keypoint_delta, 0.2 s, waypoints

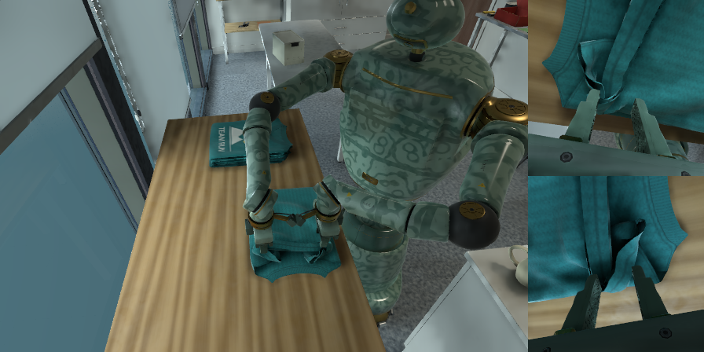R -35 746 518, -2 100 9, 11 9 -99, 36. L 142 747 535, -1 100 8, -11 -8 99, 37. Base. Camera 1617, -3 68 74, 100 4 0

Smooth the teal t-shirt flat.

R498488510503505485503498485 L500487503500502498500500497 B500500500
